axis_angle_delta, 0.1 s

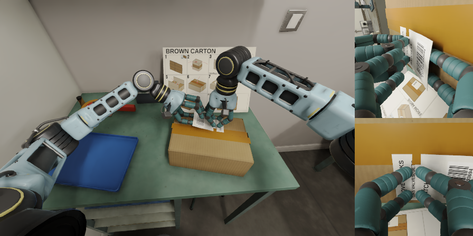R 522 3 120, 0 0 -100, -15 99 0, 3, tips 19 -9 131, 19 10 131, -19 10 131, -19 -10 131. L 510 73 135, 12 -83 -54, -8 54 -84, 29, tips 19 24 130, 19 -21 130, -19 -21 131, -19 24 130. Base. Head 18 46. Camera 129 25 508, 66 22 -71, 31 -95 0

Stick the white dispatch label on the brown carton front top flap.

right position: 0.0 0.0 -0.5; rotation: 0.15 0.97 -0.21 0.1; gripper: 0.5; thumb: 0.0 -0.1 0.1; index: 0.0 0.1 0.0; middle: 0.0 0.0 0.1; ring: 0.0 0.0 0.0
left position: 0.1 0.1 0.1; rotation: 0.57 0.56 0.60 0.1; gripper: 3.0; thumb: 0.0 0.1 0.1; index: 0.0 0.3 0.0; middle: 0.0 0.4 0.0; ring: 0.0 -0.1 0.0
base: 0.0 0.0 0.0
